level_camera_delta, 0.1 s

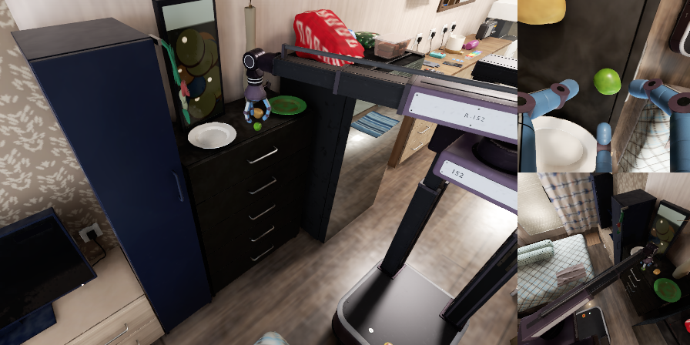R -18 616 1129, 0 100 0, 36 0 -93, 61, tips 0 -39 147, 33 19 147, -33 19 147. Camera 1719, 0 64 77, 100 1 0

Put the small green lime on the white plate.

R505500502500500500501t500500500i500500500m500500500
